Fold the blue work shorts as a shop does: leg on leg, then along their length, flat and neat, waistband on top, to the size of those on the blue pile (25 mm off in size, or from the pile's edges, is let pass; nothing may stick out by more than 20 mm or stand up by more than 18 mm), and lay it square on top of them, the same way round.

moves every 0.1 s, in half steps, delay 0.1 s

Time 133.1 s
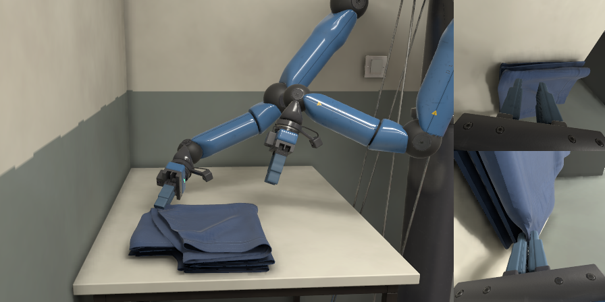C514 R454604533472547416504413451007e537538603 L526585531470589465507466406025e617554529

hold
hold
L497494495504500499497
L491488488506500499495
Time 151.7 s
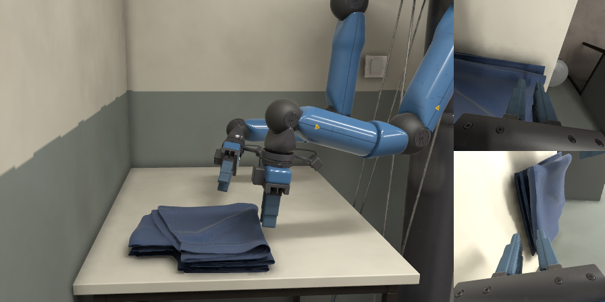C514 R495596560480554418504417444026e585557618 L520594481489599499508500400016e600548509

L500528498501500496500
L500528498501500496500
L500528498
L500526500500500498500
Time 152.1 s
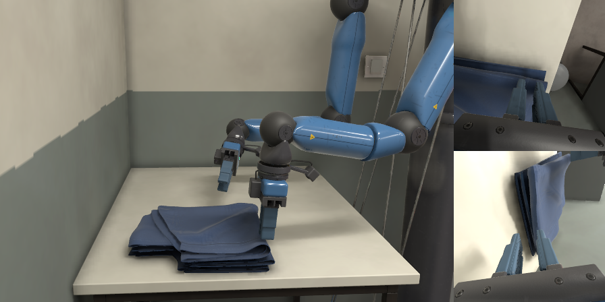C514 R495596560480554418504417444026e585557618 L519600481493600500508500400016e599547508

L500524500500500498500
L500518500500500498500
L500514500500500498500
L500510500
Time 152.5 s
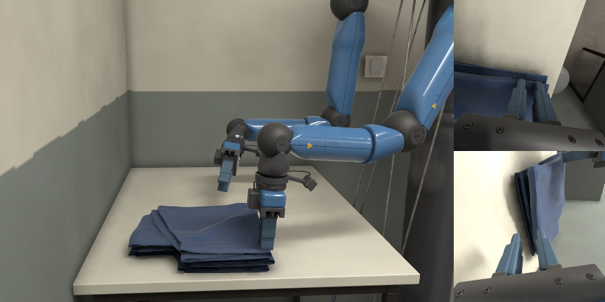C514 R495596560480554418504417444026e585557618 L519606481494600500508500400016e597546508

hold
hold
hold
hold
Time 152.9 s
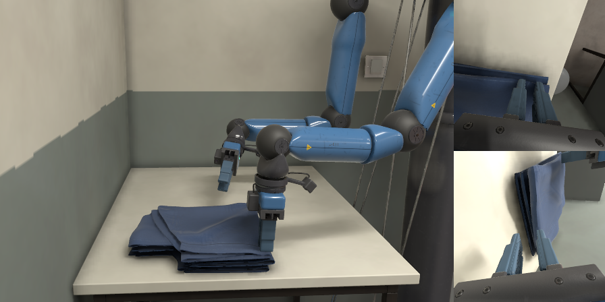C514 R495596560480554418504417444026e585557618 L519606481495600499508500400016e597546508

R500500500
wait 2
L500498500
L500490500
L500480500
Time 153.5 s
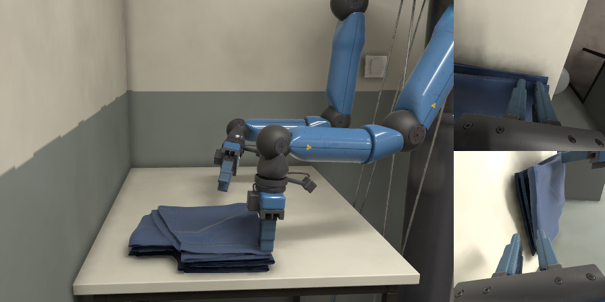C514 R495596560480554418504417444026e585557618 L519606481495600499508500400016e597546508

L500474500500500502500
L499470502499500504500
L497470505499500504500
L492470510499500506500
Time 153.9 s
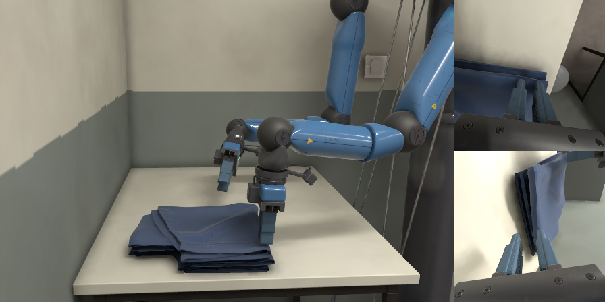C514 R495596560480554418504417444026e585557618 L519601481493600499508500400016e598546508

L491472515499500506500
L488476517499500506500
L486478518
L489484515501500504500
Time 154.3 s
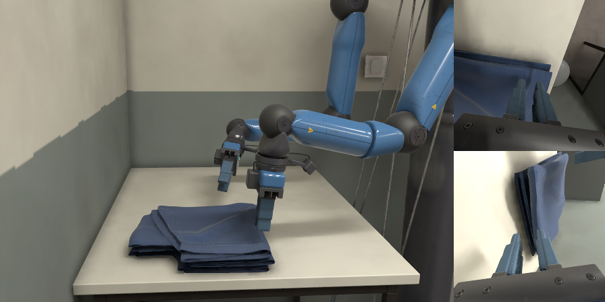C514 R495596560480554418504417444026e585557618 L516594484488599499508500400016e598547510

L493488512
hold
hold
L500500500
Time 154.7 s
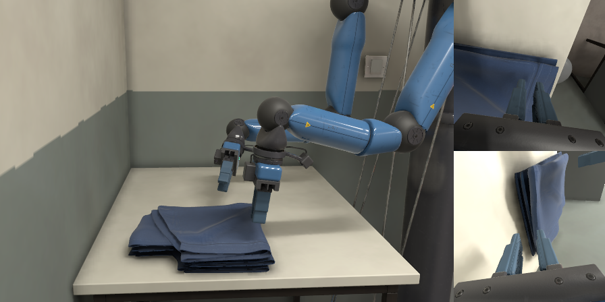C514 R495596560480554418504417444026e585557618 L515592487487599499508500400016e598547510

hold
L498500500500500502496
L494498499
L489496498499500502493
L481494496499500504500
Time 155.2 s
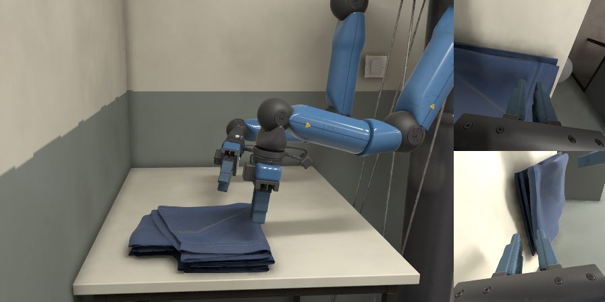C514 R495596560480554418504417444026e585557618 L514592486486599499508500400016e598547510

L474492496500500508500
L468492495498500511500
L464494494498500511492
L460494495498500511500
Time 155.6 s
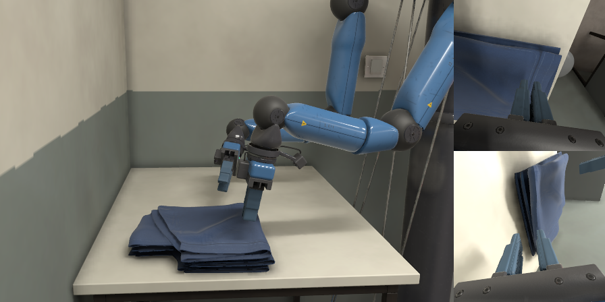C514 R495596560480554418504417444026e585557618 L508591486480598498508500400001e595545509

L457494494499500513500
L455496492499500515500
L457498492499500515500
L457498492499500513500
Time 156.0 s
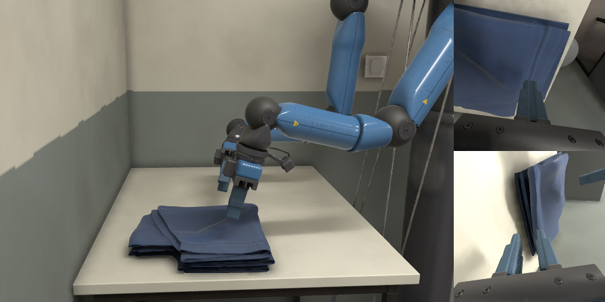C514 R495596560480554418504417444026e585557618 L499590484472596498508500400000e592543509

L455502492499500513500
L453508495499500513500
L453512493498500511500
L457516492498500511500
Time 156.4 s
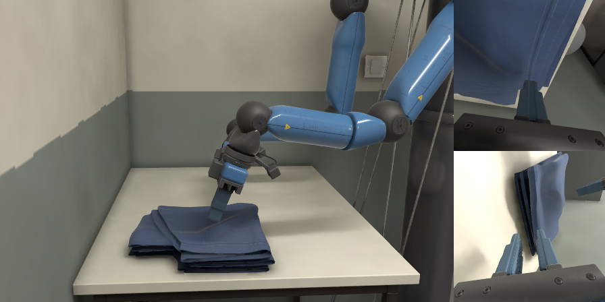C514 R495596560480554418504417444026e585557618 L489591483463593497508500400000e588540507

L459520493499500513500
L466522494498500511500
L474524496498500511500
L481526496500500508500
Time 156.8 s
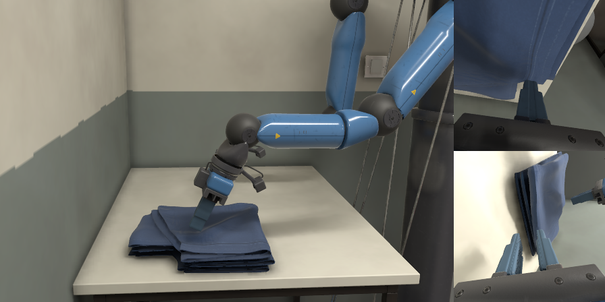C514 R495596560480554418504417444026e585557618 L479596481455589496508500400000e582536506

L487530497499500506500
L489526497
L494524499500500502500
L498520499500500502500
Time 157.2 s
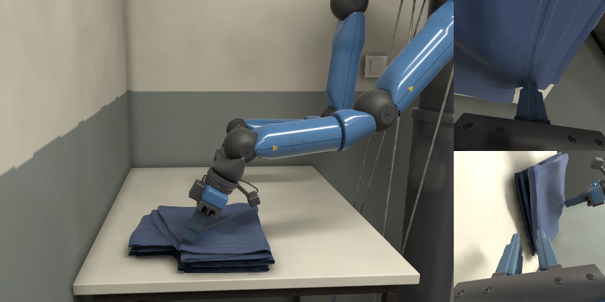C514 R495596560480554418504417444026e585557618 L476602480451587496508500400000e579533505

L500516498
hold
hold
L501502498
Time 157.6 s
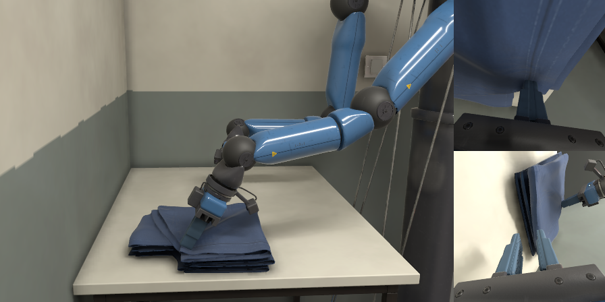C514 R495596560480554418504417444026e585557618 L476605480451587496508500400000e579532505

L501502496
L501502494
L502500491
L504500491
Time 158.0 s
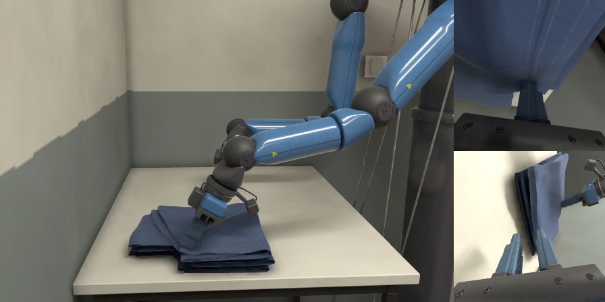C514 R495596560480554418504417444026e585557618 L476605480451587496508500400000e579532504

L502502491
L502502491
hold
L501502496
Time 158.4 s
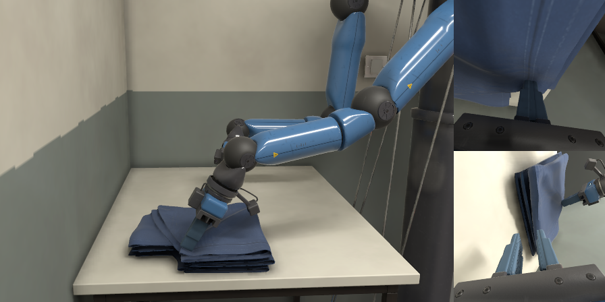C514 R495596560480554418504417444026e585557618 L477605478450587496508500400000e579532503

hold
hold
hold
L501502498
L501502496
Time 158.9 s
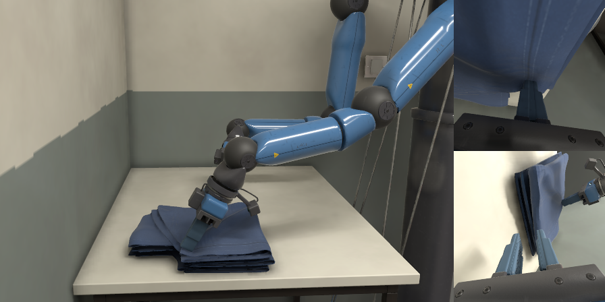C514 R495596560480554418504417444026e585557618 L477605478450587496508500400000e579532503

L502502493
L502502491
L502502491
L502502491
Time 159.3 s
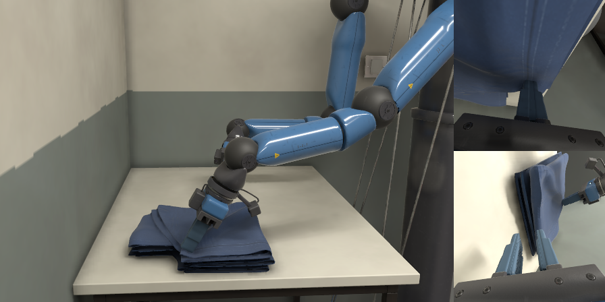C514 R495596560480554418504417444026e585557618 L477605476450587496508500400000e579532503

L502502493
L503502495
hold
L501502498
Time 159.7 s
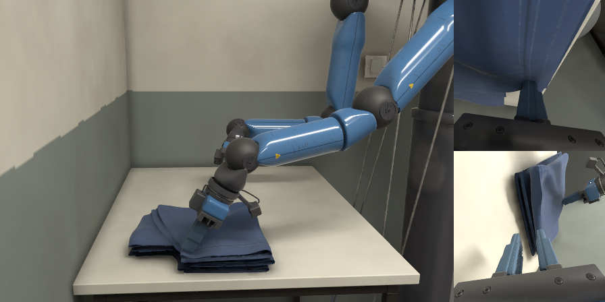C514 R495596560480554418504417444026e585557618 L477605475450587496508500400000e579532502

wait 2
R501498498502496501508
R501494498505492505500
R501492496508490508500
R505492495509488510500
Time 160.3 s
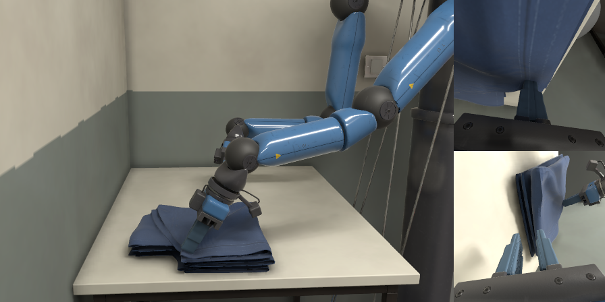C514 R495595560482556419508419442026e584557618 L477605475450587496508500400000e579532502

R506490492511484512500
R506486490515480513500
R508486490516478515500
R508486490516478517500
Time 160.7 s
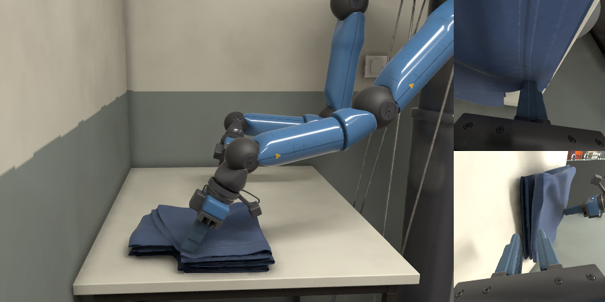C514 R496593558487562423524426437034e582557617 L477605475450587496508500400000e579532502

R507488488518478516500
R507488488518478516500
R507490488516476517500
R507490488516476517500
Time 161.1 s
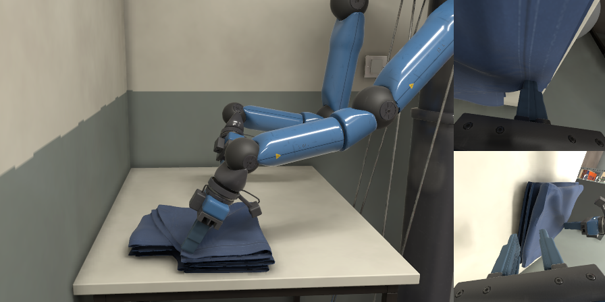C514 R498590556491570429541438433034e580556617 L477605475450587496508500400000e579532502

R507492486516478515500
R507494486518478514500
R505496486518476516500
R507498486516476517500
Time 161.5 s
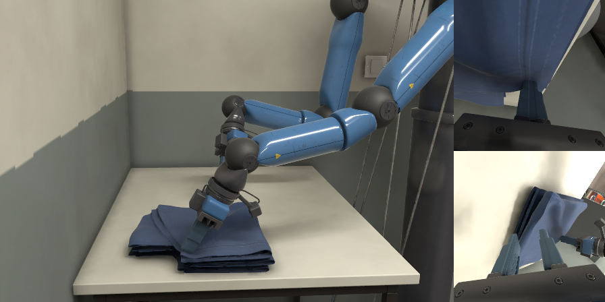C514 R499589553494578437559452435034e578556615 L477605475450587496508500400000e579532502

R507498486516476517500
R507500486516476515500
R507502486515474511500
R509502485515472509500
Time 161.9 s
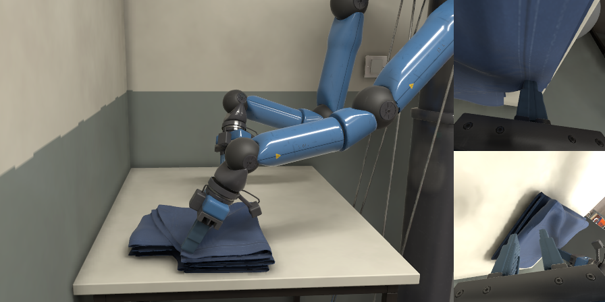C514 R501588550495584446576469443034e575556613 L477605475450587496508500400000e579532502

R508502484515472509500
R508504484515472509500
R508502482515472509500
R508504482514472507500
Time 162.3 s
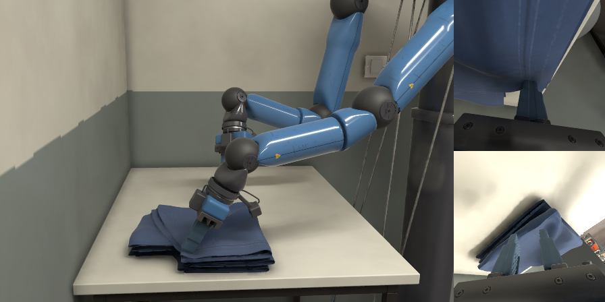C514 R502589547499590456588480458034e572555609 L477605475450587496508500400000e579532502

R508504482514472507500
R508506482515472509500
R507506480515472509500
R509506479514472507500
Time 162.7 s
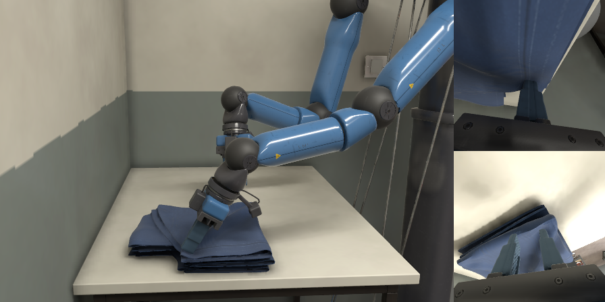C514 R504590543502594466597489476034e568553605 L477605475450587496508500400000e579532502

R510508481514472507500
R506510482512474507500
R504508485512478507500
R505506486510482506500
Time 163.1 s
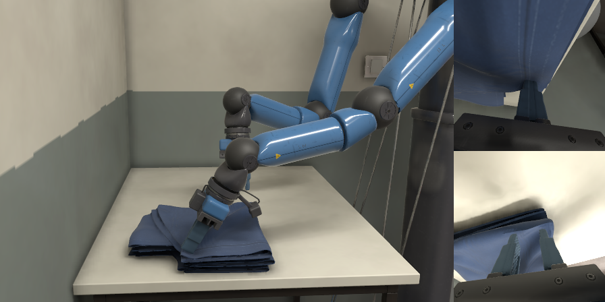C514 R506592539503597477600496497034e566552600 L477605475450587496508500400000e579532502

R503506489507488502500
R502504491505492503500
hold
R500500500500498500500
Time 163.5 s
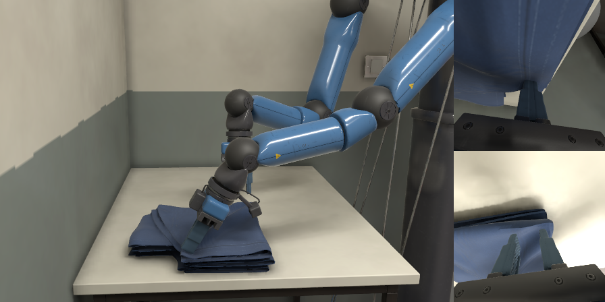C514 R507593536502599483600500507034e565551597 L477605475450587496508500400000e579532502

R500500500
hold
hold
R500502498
R500506498
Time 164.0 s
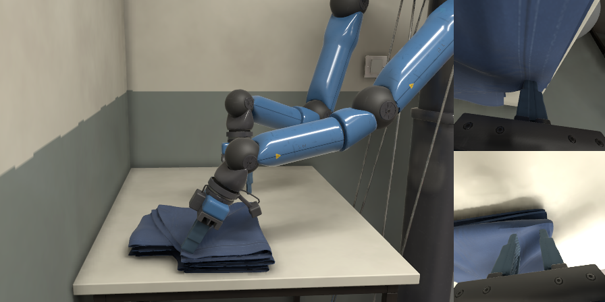C514 R507594536502598483600500508034e565551597 L477605475450587496508500400000e579532502

R501510498
R501514498
R501518498
R501520498
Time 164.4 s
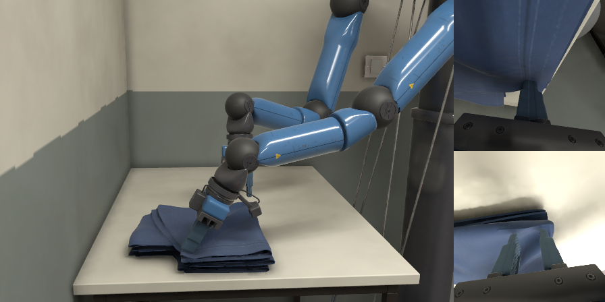C514 R507596536502598483600500508034e565551597 L477605475450587496508500400000e579532502

R501520498
R500520500
R500520500
R500520500
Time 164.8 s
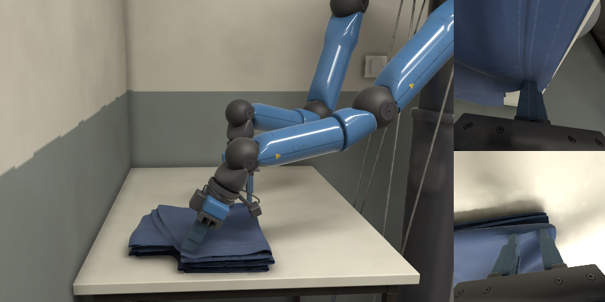C514 R507601536502598483600500508034e566551598 L477605475450587496508500400000e579532502

R500518500
R500516498
R500512500
R500508500
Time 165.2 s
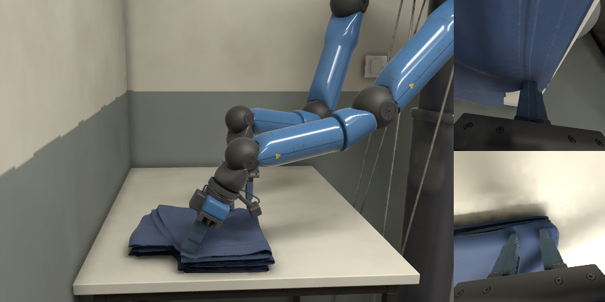C514 R507604536502598483600499508034e566551598 L477605475450587496508500400000e579532502

hold
hold
hold
R500496498
R500488498
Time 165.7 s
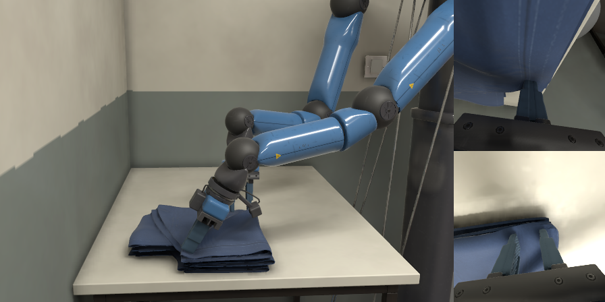C514 R507605536502598483600499508034e566551598 L477605475450587496508500400000e579532502

R498478499
R496472499
R489472498
R483474498
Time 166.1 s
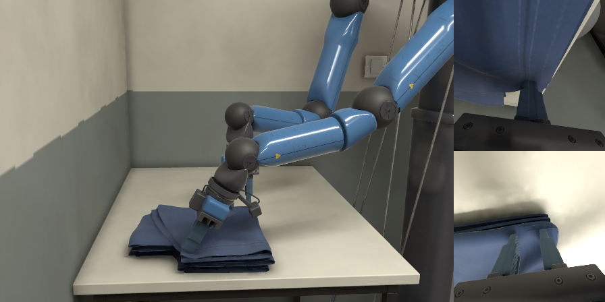C514 R506601535502598483600500508034e566551598 L477605475450587496508500400000e579532502

R475478498
R465484500
R461488499
R461492499
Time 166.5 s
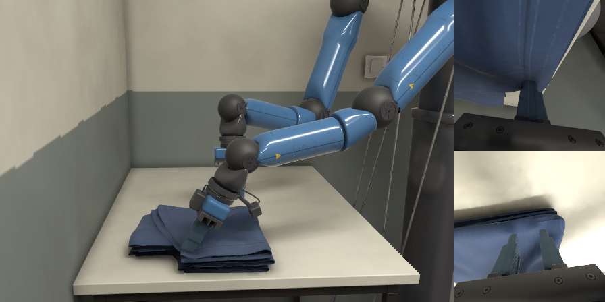C514 R501596535502598483600500508034e561549595 L477605475450587496508500400000e579532502

R460496497
R463500499
R467502498
R468502497
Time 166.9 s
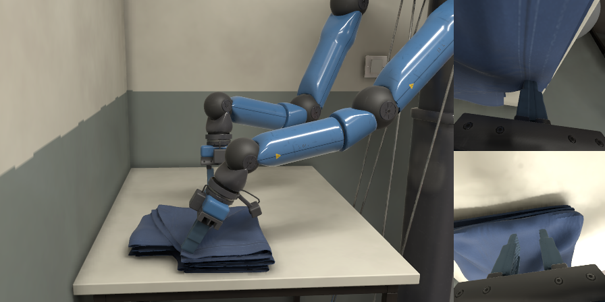C514 R492595535502598483600499508034e555546593 L477605475450587496508500400000e579532502

R477502499
R485502499
R492502500
hold
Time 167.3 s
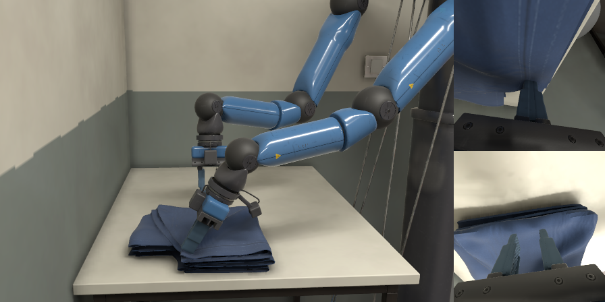C514 R487596535502598483600499508034e551543591 L477605475451587496508500400000e579532502

hold
hold
L502494500
L502486500
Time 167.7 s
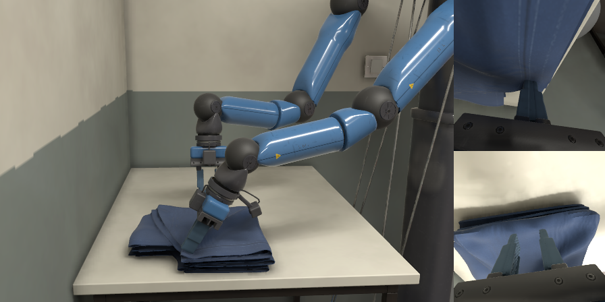C514 R487596535502598483600499508034e551543591 L477605475451587496508500400000e579532502

L502476500500500498500
L502468500
L504464501501500496500
L507462504500500492500
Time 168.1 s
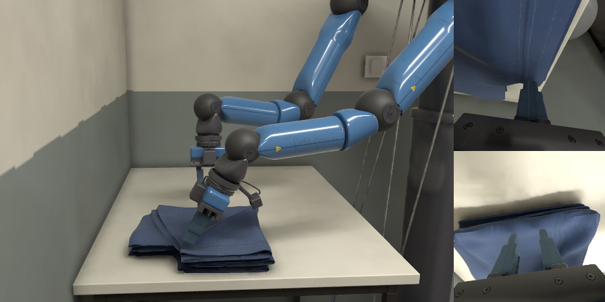C514 R487596535502598483600499508034e551543591 L478599475452587496508500400000e581533503

L510462508500500492500
L515466511502500491500
L519466512502500491500
L522466513500500492500
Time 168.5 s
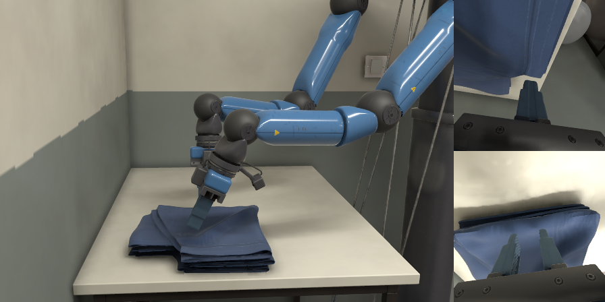C514 R487596535502598483600499508034e551543591 L481591477457590497508500400000e581534503

L524470515500500492500
L524474515500500492500
L520480514501500494500
L513486509501500496500
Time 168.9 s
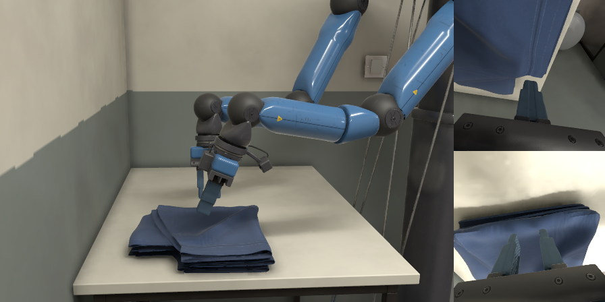C514 R487596535502598483600499508034e551543591 L486584480463593497508500400000e584537506

L507494504
hold
hold
hold
R501498504498500500506 L502498501
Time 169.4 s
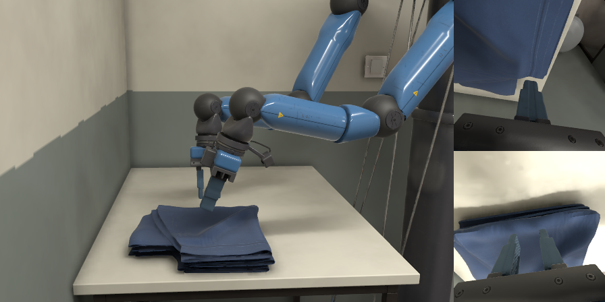C514 R487596535502598483600499508034e551543591 L487584481464593497508500400000e584537506

R500498508494500499511 L507498502500500498500
R501498512492500500500 L512500505
R502498516490500500516 L513498509500500498500
R501496520485500499500 L517498510501500496500
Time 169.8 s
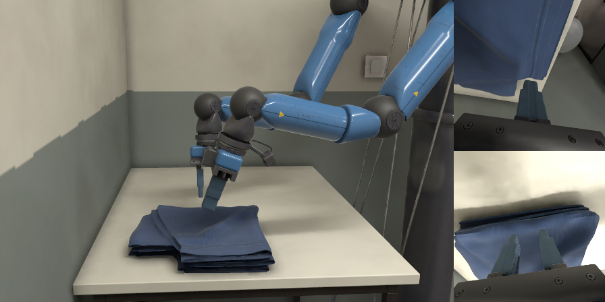C514 R487596537502598478600500508045e552545594 L489584481465594497508500400000e585538507

R500496525483500498506 L519498512501500496500
R502498526483500498500 L521498511
R502498526483500498505 L524498513501500496500
R502498526481500498500 L522498513501500496500
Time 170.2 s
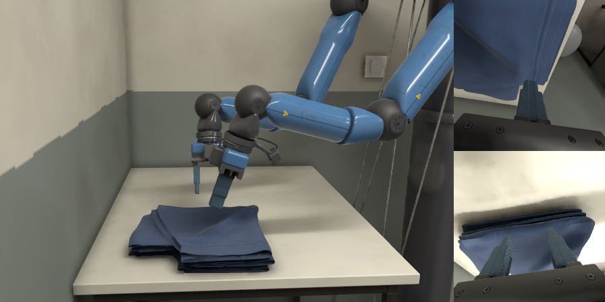C514 R487595541503595468600500508056e555547599 L492583483467594497508500400000e588540507

R500498527481500498506 L522498513501500496500
R500498527481500498500 L524500513501500496500
R502500526481500498505 L523498511499500496500
R502502526481500498500 L523498511499500494500
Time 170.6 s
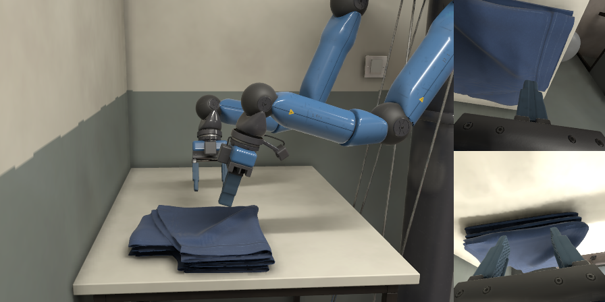C514 R487595547504589454600500508067e558550605 L497583486470595498508500400000e590542509

R502506526481500498506 L524498513501500494500
R502508524481500498500 L522498513501500496500
R504508524481500498505 L521498511501500496500
R504510524483500498500 L523500511
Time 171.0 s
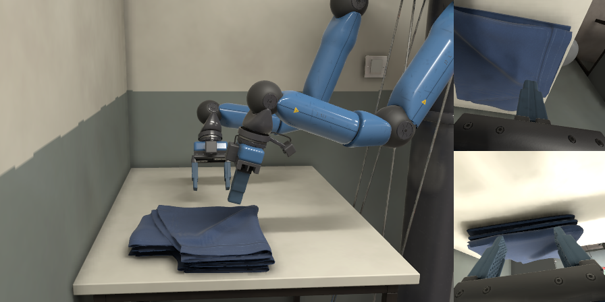C514 R487596553505581442600500508078e561552610 L502582489474596498508500400000e593544510

R503510522483500498506 L521498511500500498500
R503508520485500499500 L517498510501500496500
R502508516487500499505 L515500509
R500506510492500500500 L510500506500500498500
